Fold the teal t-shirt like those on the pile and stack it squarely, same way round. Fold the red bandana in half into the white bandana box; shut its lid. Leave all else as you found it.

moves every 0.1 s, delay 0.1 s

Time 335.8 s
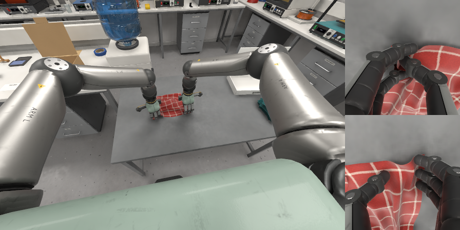C555 R522656372500600500529500404036t500473645i523525646m500526646r477527646e572548330 L469657356500600500458499591000t500504644i523512641m500488647r477508641e426547309 E490555

Rt500504500i500496500m500496500r500496500
Rt500504500i500495500m500496500r500496500
Rt500504500m500496500r500496500
Rt500504500i500496500m500496500
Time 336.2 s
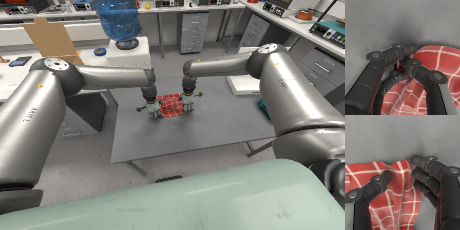C555 R522656372500600500529500404028t500476645i523520646m500522646r477523646e572548330 L469657356500600500458499591000t500504644i523512641m500488647r477508641e426547309 E490555

Rt500504501i500496501m500496501r500497501
Rt500504501i500496501r500497501
Rt500505500i500496500m500496501r500497501
Rt500506499i500495500m500495500r500496500
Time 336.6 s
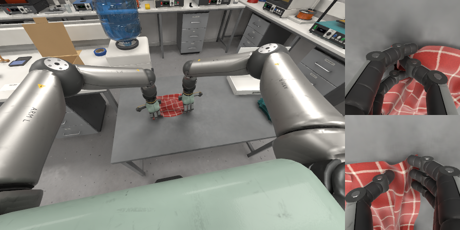C555 R522656372500600500529500404021t500480646i523515647m500518647r477520646e572548330 L469657356500600500458499591000t500504644i523512641m500488647r477508641e426547309 E490555

Rt500506499i500495500m500495500r500495500
Rt500506500i500495500m500495500
Rt500505500i500495500m500496500r500496500
Rt500505500i500495500m500496500r500496500
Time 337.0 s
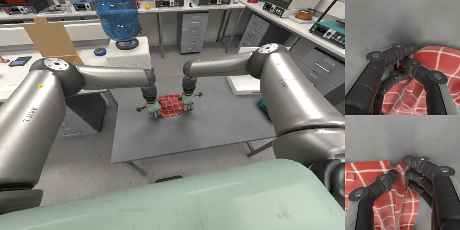C555 R522656372500600500529500404008t500485645i523509646m500511646r477515646e572548330 L469657356500600500458499591000t500504644i523512641m500488647r477508641e426547309 E490555

Rt500505500i500495500m500496500
Rt500505500i500495500m500496501r500497501
Rt500505500i500496500m500496501r500497501
Rt500505499i500496500m500495500r500496500
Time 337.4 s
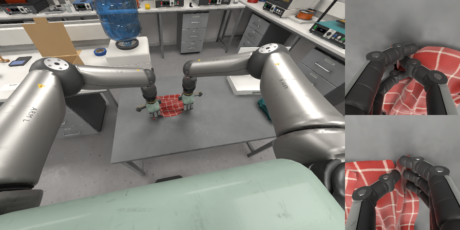C555 R522656372500600501529501404001t500489645i523503647m500508647r477511646e572548330 L470657356500600500458500591000t500504644i523512641m500488647r477508641e426547308 E490555

Rt500506499m500499500r500495500
Rt500502499r500495500
Rr500495500
Rr500495500
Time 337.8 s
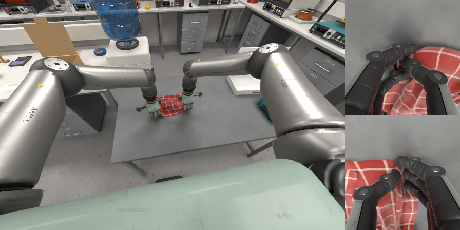C555 R522656372500600501529501404001t500489646i523500647m500508647r477506647e572548330 L470657356500600500458499591000t500504644i523512641m500488647r477508641e426547308 E490555

Rr500495500
Rt500510496i500496498m500495498r500496498
Rt500520491i500491496m500490496r500493496
Rt500527485i500488494m500486494r500489494
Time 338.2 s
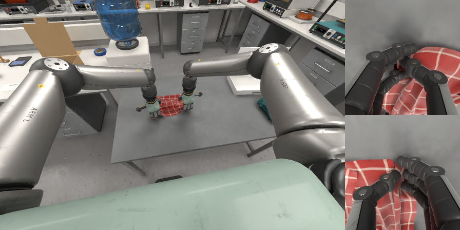C555 R522656372499600501529501404001t500489645i523498646m500507647r477502646e572548330 L469657356500600500458499591000t500504644i523512641m500488647r477508641e426547308 E490555

hold
Rr500491495
hold
hold
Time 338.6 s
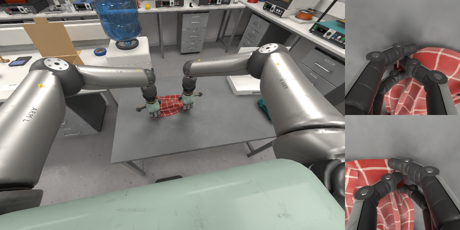C555 R522656372500600500529500404000t500492645i523488640m500509647r477495642e572548330 L470657356500600500458500591000t500504644i523512641m500488647r477508641e426547308 E490555

hold
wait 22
R502498497 L499498498500501500500
R503492496500501500500 L499492499500502500500
R502485497m500482493 L499485500500502500500
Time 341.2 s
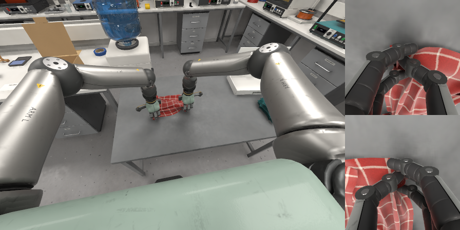C555 R523655371500600500529500404000t500494644i523488640m500511648r477495642e573547329 L469655356500600500459500591000t500502643i523512641m500487648r477508641e426545308 E490555

R501481497500501500500 L499481499500503500500
R501479497 L499480500500503500500
R502479498500502500500 L499480501500503500500
R502477499 L499478501500503500500
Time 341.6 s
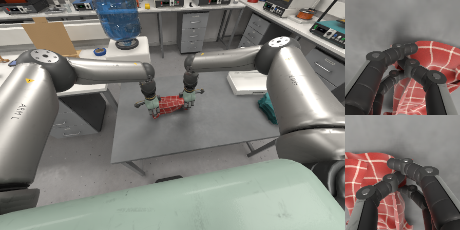C555 R523647370500600500527500404000t500495644i523488640m500512648r477495642e576542328 L469647357500600500463500593000t500501643i523512641m500486648r477507641e425540307 E490555

R501477499500502500500e499486499 L499477501500503500500e502484498
R501476499 L498476502500503500500
R501474499500501500500 L498475503500503500500
R501474501502502500500 L497475504501503500500
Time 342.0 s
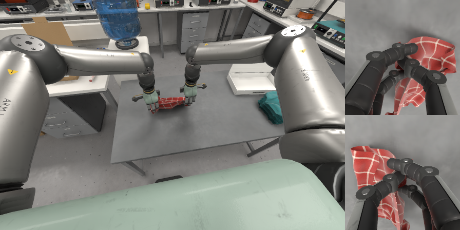C555 R524636370499600501525501403000t500495644i523488640m500512648r477495642e578535327 L469637358500600500468500595000t500501643i523512641m500486648r477507641e425533306 E490555

R500473503503502500500 L497474505503503501500
R500473503503502500500 L497473505504503501500
R499473504504502501500 L496473506504503501500
R500472504505502501500 L495472507505502501500
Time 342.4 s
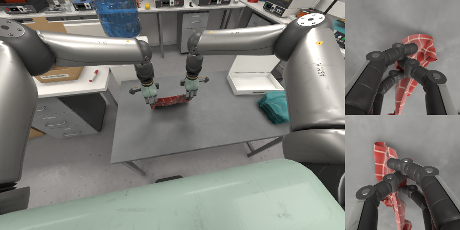C555 R524624372498600506522506403000t500495644i523488640m500512648r477495642e581529325 L468625361499600506473494596000t500501643i523512641m500486648r477507642e424525304 E490555

R501472505505502501500 L495472506505502501500
R500472505506502501500 L496472506505503501500
R500472504506502500500e501481494 L496472506506503501500
R501472503505502500500e499476492 L497472504506502501500
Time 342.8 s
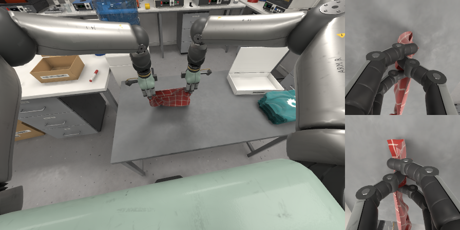C555 R524612375497599514519514403000t500495644i523488640m500512648r477496642e583523322 L467613364498599514477486596000t500501643i523512641m500486648r477506642e421518301 E490555

R500472502505501501500e501480492 L497472502505501501500
R501473501505501501500 L497472502504501501500
R502473501504501501500 L498473502504502501500
R502474502504501501500 L499474502505502502500e502484493
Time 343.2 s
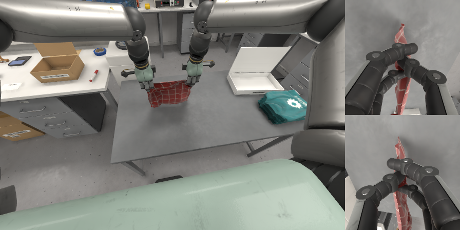C555 R524600376496598521518521404000t500495644i523488640m500512648r477496642e585515319 L466601366497598521480479596000t500501643i523512641m500486648r477505642e420511298 E490555

R501475501504501501500 L498475501504501502500e503485493
R501476501504501500500e500485493 L498475501504501501500e501487493
R501478500504501500500e498482491 L498477500504501500500
R500478500504500500500e499485492 L498478500504500501500
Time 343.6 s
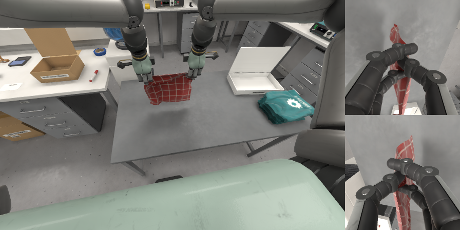C555 R524590377495596527517527405000t500495644i523488640m500512648r477496643e586508315 L466591367496596527483473595000t500501643i523512641m500486649r477505643e420505294 E490555

R501480500503500501500e501491494 L498480500504500501500
R502482500503501501500 L499481500503501501500
R502484500503501500500 L499483499503500501500
R501485500503500500500 L498484499503500501500
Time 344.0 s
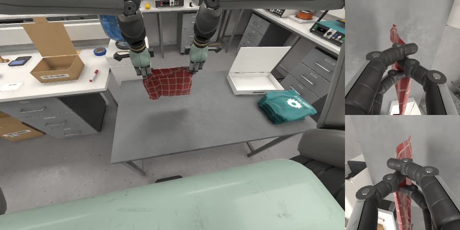C555 R524582378495595531516532407000t500495644i523488640m500512648r477496643e588504312 L466582368494595532484468593000t500501643i523512641m500486649r477505643e420500292 E490555

R500487499503500500500 L497487498502500500500
R501492499 L498492498501500500500
hold
R501500500
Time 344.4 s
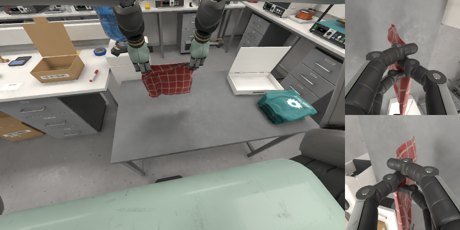C555 R524579378494594534516534408000t500495644i523488640m500512648r477496643e588503311 L466579368494594534485466593000t500501643i523512641m500486649r477505643e420499290 E490555

hold
hold
hold
hold
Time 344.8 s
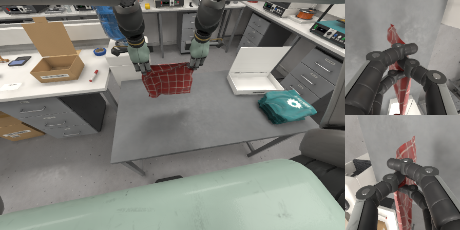C555 R524579378494594534516534408000t500495644i523488640m500512648r477496643e588503311 L466579368494594534485466593000t500501643i523512641m500486649r477505643e420499290 E490555

hold
hold
hold
hold
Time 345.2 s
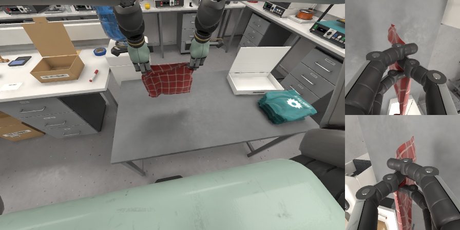C555 R524579378494594534516534408000t500495644i523488640m500512648r477496643e588503311 L466579368494594534485466593000t500501643i523512641m500486649r477505643e420499290 E490555

hold
hold
hold
hold
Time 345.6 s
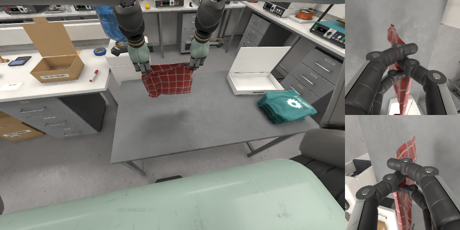C555 R524579378494594534516534408000t500495644i523488640m500512648r477496643e588503311 L466579368494594534485466593000t500501643i523512641m500486649r477505643e420499290 E490555

hold
hold
hold
hold
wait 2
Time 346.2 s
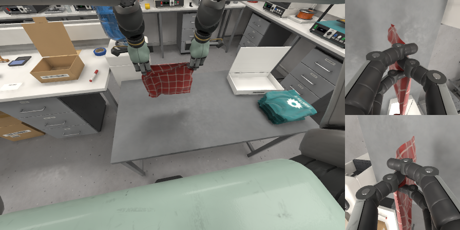C555 R524579378494594534516534408000t500495644i523488640m500512648r477496643e588503311 L466579368494594534485466593000t500501642i523512641m500486649r477505643e420499290 E490555

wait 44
R499502509 L497502509
R498504518 L495504518
R497507523 L494507523
R497508524 L494508523
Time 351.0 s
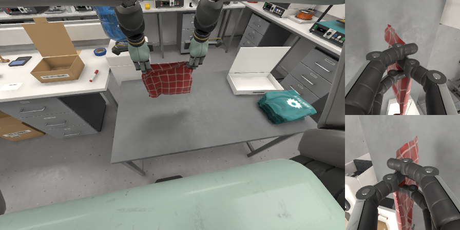C555 R523580383494594534516534407000t500495644i523488640m500512648r477496643e584505314 L465580373494594534485466593000t500501642i523512641m500486649r477505643e423501293 E490555

R497508523 L494508522
R497508522 L495508521
R497509520 L495509520
R498510519 L495510519
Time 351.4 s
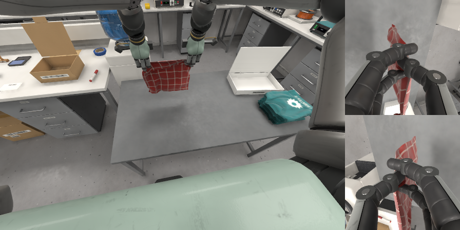C555 R522583393494594533516534407000t500495644i523488640m500512648r477496643e578508318 L464583383494594533484466593000t500501642i523512641m500486649r477505643e428506297 E490555

R498511518 L495512518
R498513516 L496513516
R498514513 L496514512
R499514510 L496515509
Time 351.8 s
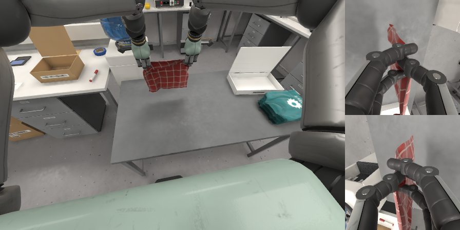C555 R520589400494594533516534407000t500495644i523488640m500512648r477496643e573512321 L462589391494594533485466593000t500501642i523512641m500486649r477505643e433511300 E490555

R499515506 L497515506
R500517502 L498517502
R502519497499500500500 L499519496499500499500
R502521491497500500500e497508504 L499521490497500499500
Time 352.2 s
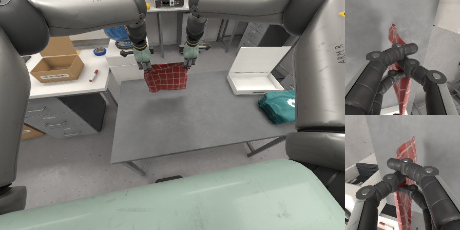C555 R520596403494594533516534407000t500495643i523488640m500512648r477496643e572516323 L462596393494594533484466593000t500501642i523512641m500486649r477505643e433516302 E490555

R503522487495500499500 L500522486495499499500
R503520484494500499500 L500521484494499499500
R503521483494500499500 L501521483494500499500
R504520483494501499500 L501520483494500499500e501508503
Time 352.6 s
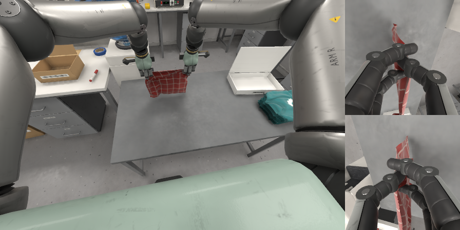C555 R521605397495596526517526405000t500495643i523488640m500512648r477496643e572518324 L463605388496596526484474595000t500501642i523512641m500486649r477505643e432519304 E490555

R504519482493501498500 L501518482494499499500
R504518481493500498500 L501518480493499499500
R503518480493500499500 L501519479493500499500
R504518480493500499500 L501518479493500499500
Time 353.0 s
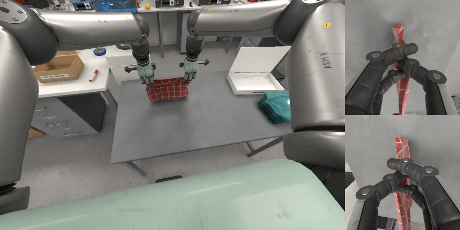C555 R522613390497599517517517403000t500495643i523488640m500512648r477496643e573521325 L464613380497598517483483597000t500501642i523512641m500486649r477505643e431522304 E490555

R504517480493500499500 L501517480492500499500
R504517480492500499500 L501517480492500498500
R504517481492501498500 L501517480492499498500
R504516481492501498500 L501516480492499499500
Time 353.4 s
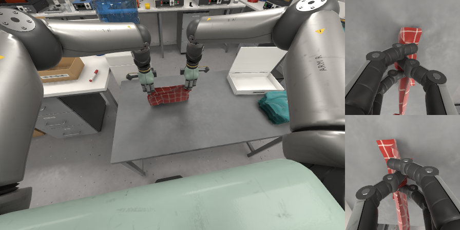C555 R523620382498600506517506402000t500495643i523488640m500512648r477496643e572525326 L465620372499600506484494598000t500501642i523512641m500486649r477505643e430525305 E490555

R504515481492500498500t500520488 L501516480492500499500
R504516481491500499500 L502516480491500499500
R504515482491500499500 L501515482490499499500
R504515483490500498500 L501515483490499498500
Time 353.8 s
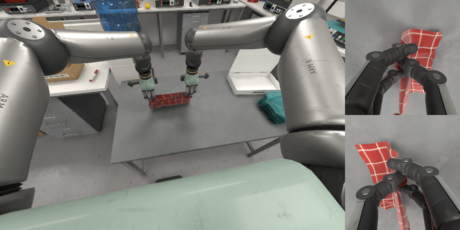C555 R525627374501600493517493402000t500495643i523488640m500512648r477496643e571528327 L467627364501600494483506598000t500501642i523512641m500486649r477505643e432530307 E490555

R503515484490500498500 L501515483490500498500
R503514484490501498500 L500514482490500499500
R503513483491500498500 L501513482491500499500
R503511483491500498500 L501512483491500498500
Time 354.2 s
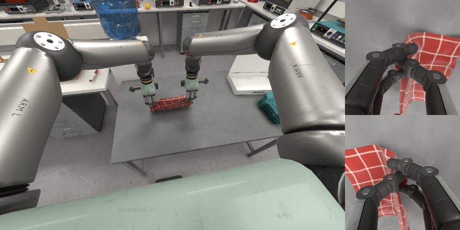C555 R526633367503598479517479404000t500496643i523488640m500512649r477497643e567533328 L468633357503598479484521596000t500501642i523512641m500486649r477505643e436535308 E490555

R504510483492500498500 L501510483492500499500
R503509483492500499500 L501509482492499499500
R504508482493501499500 L501508482493499499500
R504507483494500498500 L501507482494500499500
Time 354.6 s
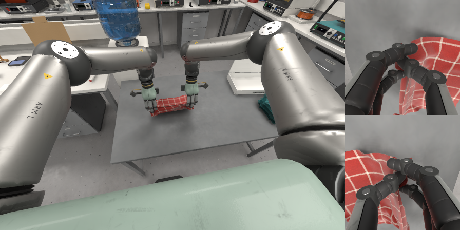C555 R527637360505595468516467407000t500496643i523488640m500512649r477497643e564536329 L469637351506595468484533593000t500501642i523512641m500486649r477505643e438539309 E490555

R504506483494500499500 L501506481494500499500
R503505483495500499500e497504501 L501505482495500499500
R503505483496500499500e496498500 L501505483495500500500
R503504484496500499500e495497500 L501504483496499500500
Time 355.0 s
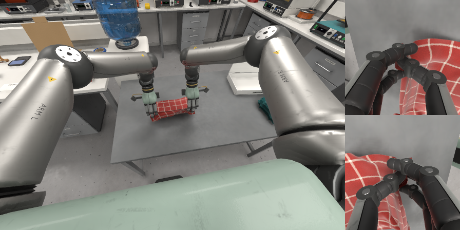C555 R528640353507592461516460410000t500496643i523488640m500512649r477497643e564537329 L470639344507592461485540591000t500501642i523512641m500486649r477505643e437541309 E490555

R503503484496501499500e497500500 L501504483496499499500
R503502485496501499500e499504501 L500503484496500499500
R503502486497500499500e500506501 L500503485497500500500
R503502488497500500500e500504500 L501502487497500500500e501499501
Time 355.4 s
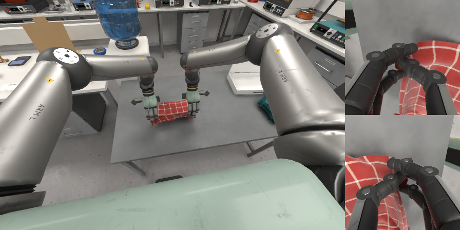C555 R529641347508589455515455412000t500496643i523488640m500512649r477497643e565537329 L471641338508589456485545588000t500501642i523512641m500486649r477505643e435542309 E490555

R503502492 L500501491
hold
hold
hold
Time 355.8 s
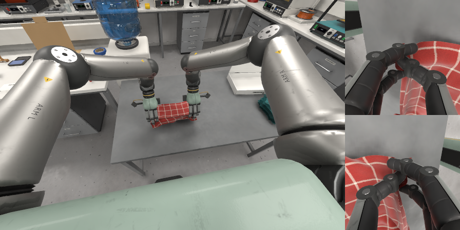C555 R530641345507588454515453413000t500496643i523488640m500512649r477497643e566537329 L472641335508588454486547587000t500501642i523512641m500486649r477505643e435540309 E490555

R500500498
hold
hold
R501502499 L499503498
R501504499 L498505498
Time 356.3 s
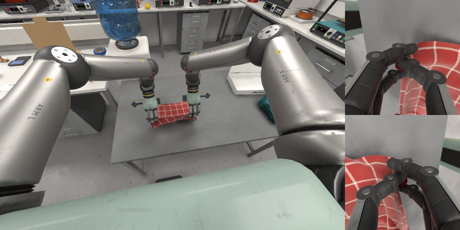C555 R530641345507588454515453413000t500496643i523488640m500512649r477497643e566537329 L472641335508588454486547587000t500501642i523512641m500486649r477505643e435541309 E490555

R500506499 L498506498
R500507499 L498507498
R501508499 L499508499
R501509500 L499509499
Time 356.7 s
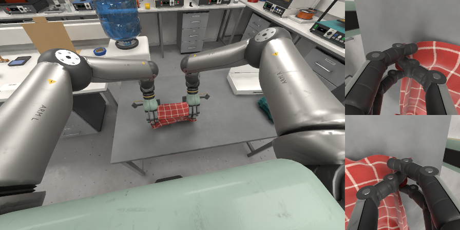C555 R530644345507588453515453413000t500496643i523488640m500512649r477497643e565539330 L472644335508588454486547587000t500501642i523512641m500486649r477505643e436543309 E490555

R501509501 L498509500
R501509500 L498509500
R500509500 L498509500
R500509501 L498509500
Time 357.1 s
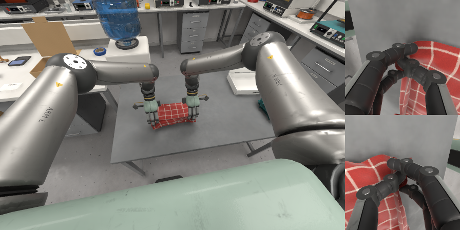C555 R530648346507588453515453413000t500496643i523488640m500512649r477497643e564542330 L471648336508588454485547587000t500501642i523512641m500486649r477505643e437545309 E490555

R501507502 L498508501
R501507502 L498507501
R500506501 L498506500
R500505500 L498505500
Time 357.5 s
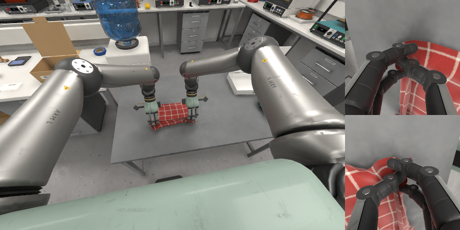C555 R529651347507588453515453413000t500496643i523488640m500512649r477497643e562544330 L471651337508588454486547587000t500501642i523512641m500486649r477505643e439548309 E490555

hold
R501501499
hold
hold
R502500498504500500500t500519488i500501500 L498501497504499501500t500483489r500503498
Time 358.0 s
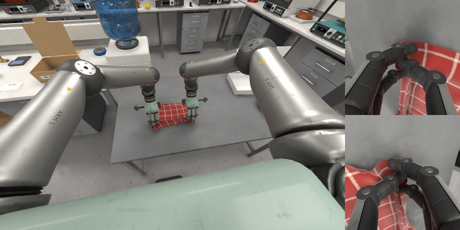C555 R529652347507588453515453413000t500496643i523488640m500512649r477497643e561544330 L471652338508588454485547587000t500501642i523512641m500486649r477505643e440548309 E490555

R501500497507500500500t500506495i500513504m500491495r500506501 L498500497507499501500t500496495i500487504m500510495r500492501
R501499496509500501500t500481502i500535508m500512499r500525505 L499499496508500501500t500521503i500465508m500489499r500472505
R501499497509500501500t500465502i500546506m500522499r500536504 L499499496509500502500t500533503i500454506m500482499r500460504
R501499497508500502500t500465503i500535503m500522500 L500499497509500501500t500539503i500465502m500473499
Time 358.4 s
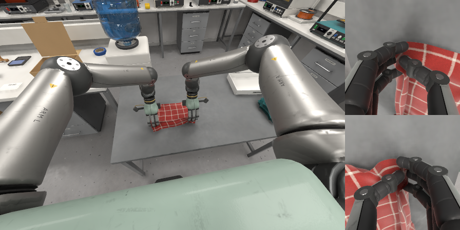C555 R530652347507593464516464408020t500483645i523516647m500521648r477517647e570542329 L471652337505593464484536592018t500514644i523484648m500479647r477482647e430545309 E490555

R499498498508500502500t500474500m500519499r500519500 L501498498508500501500m500481499
R499498498508500501500i500513499m500512499r500513499 L500499498508500501500i500487499m500489499r500489499
R499499498508500501500i500508499 L500499498507500501500
R500499497507500501500t500497500 L499498498507500501500m500498500
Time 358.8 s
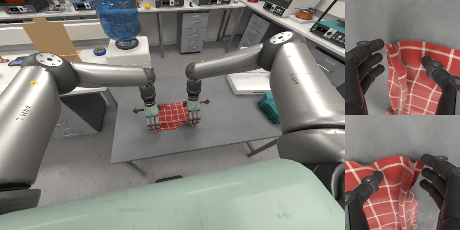C555 R530652347504597476516475404064t500459645i523539647m500540647r477539647e577540328 L471652337504597475484525595063t500541645i523461647m500460647r477461647e424543307 E490555

R499498498507500502500 L501498498508500501500
R500497498507500502500 L500497498508499501500
R500496498507500501500 L500496498507500501500
R500495499508500501500 L499495498507500501500
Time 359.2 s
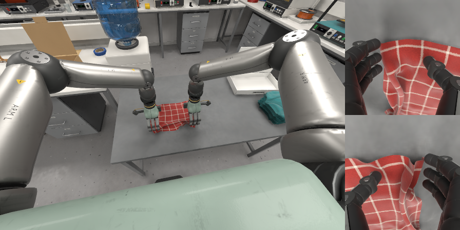C555 R530651347502599486517486402066t500457645i523541647m500541647r477541647e582538326 L471651337502599487483513598065t500542645i523459647m500459647r477459647e420541306 E490555

R499493499508500501500 L500493499507500501500
R499491499506500501500 L500492499506500501500
R499491499505500501500 L500491499505500500500
R500491501 L499491501503500500500
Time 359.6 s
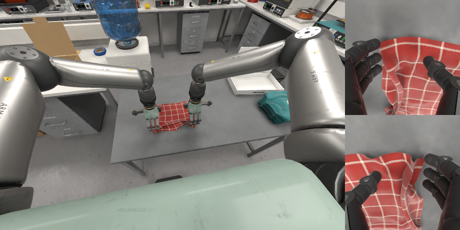C555 R530648347500600496517496401066t500457645i523541647m500541647r477541647e587536325 L471648337501600496483504598065t500542645i523459647m500459647r477459647e417538305 E490555

R499490503502500500500 L498490503502500501500
R498489505 L498489505502500500500
R498489507501500500500 L499489507
R498487509501500500500 L498488509501500500500
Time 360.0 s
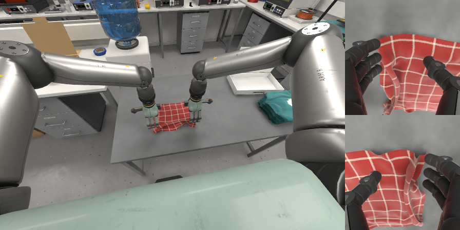C555 R529644350500600498517498401066t500457645i523541647m500541647r477541647e587534324 L471643340501600499483501599065t500542645i523459647m500459647r477459647e416536305 E490555

R498486511501500500500 L497487511
R497486514501500500500e493491501 L497485514501500501500
R497485516 L497484515
R497484517501500500500 L497484517501500500500
